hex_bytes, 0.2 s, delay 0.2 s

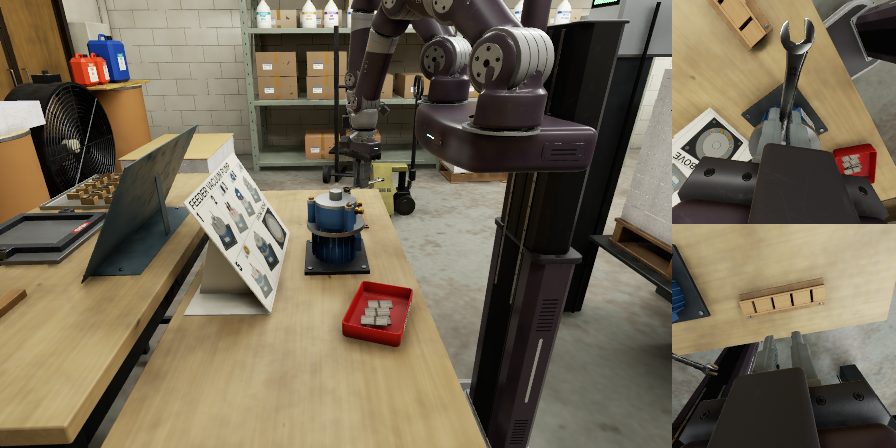R 65 304 1302, 0 100 0, -3 0 100, 20. L 69 346 1091, -3 100 1, 70 3 -72, 13. Base. Camera 534, 0 40 92, 100 1 0

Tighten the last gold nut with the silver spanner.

800800800800800800C8D7FE8088078097F883AFED800800800
